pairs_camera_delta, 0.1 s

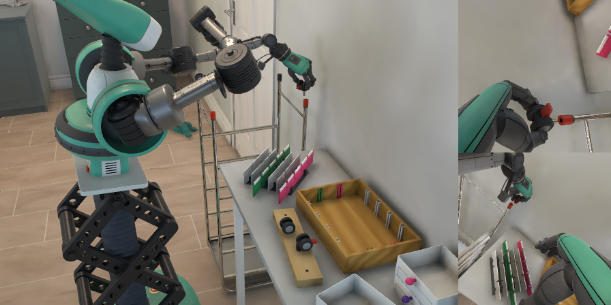R 19 -255 1546, 3 87 49, 93 -20 30, 96, tips 15 -12 123, 21 106 124, 4 106 125, -13 107 122, -28 104 102. L 289 -263 1828, 37 55 75, -75 -30 59, 29, tips 16 -23 124, 23 -66 125, 8 -66 125, -10 -43 56, -22 -42 51. Base. Camera 927, -3 -87 -49

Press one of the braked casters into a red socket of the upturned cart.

R: position x=-1 y=+0 z=+0 | L: position x=-22 y=-10 z=+18 rotation rx=-0.3 ry=-2.0 rz=-1.0 grip=-15 thumb thumb_x=+5 thumb_y=-45 thumb_z=-21 index index_x=-3 index_y=+25 index_z=-10 middle middle_x=-2 middle_y=+22 middle_z=-10 ring ring_x=+0 ring_y=+0 ring_z=+0 little little_x=+1 little_y=+0 little_z=+0 | base forward=+5 left=+0 turn_left=-1.8
